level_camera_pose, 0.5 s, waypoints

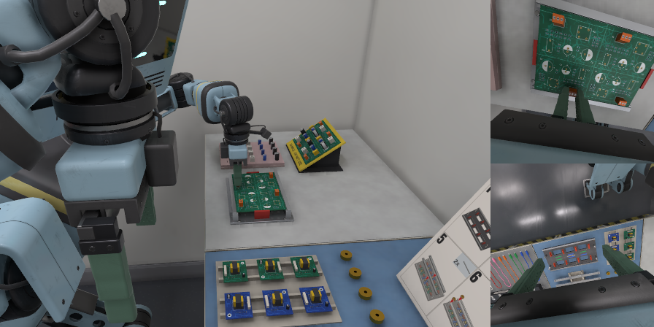R -99 224 250, 0 100 0, -10 0 100, 110. L -20 521 890, 1 100 0, 10 -1 -100, 14. Base. Camera 570, 0 47 88, 100 -1 0
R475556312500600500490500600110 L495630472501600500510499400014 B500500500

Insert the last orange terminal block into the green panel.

L495631472501600500510500400029
